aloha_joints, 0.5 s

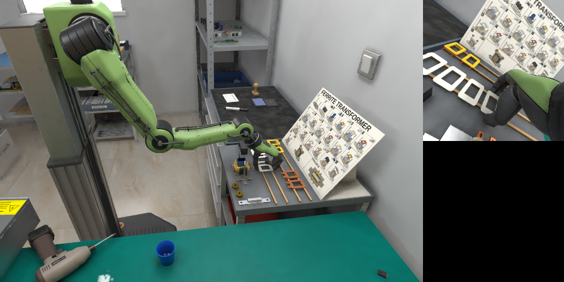R joints 22 5 73 -58 6, 619 -207 866, 2 -2 -100, 99 -11 2, 52, tips 15 13 124, 24 80 125, 6 80 125, -10 40 60. Torso joints 821. Base. Camera 226 -961 1519, 19 82 -54, 97 -23 -1
[0.388, 0.084, 1.277, -1.005, 0.100, 0.54, 0.015, 0.013, 0.124, 0.024, 0.080, 0.125, 0.006, 0.080, 0.125, -0.010, 0.040, 0.060, 0.821, 0.000, 0.000, 0.000]

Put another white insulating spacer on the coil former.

[0.386, 0.086, 1.334, -1.059, 0.101, 0.39, 0.016, 0.021, 0.124, 0.023, 0.075, 0.124, 0.006, 0.076, 0.124, -0.010, 0.039, 0.061, 0.821, 0.000, 0.000, 0.000]
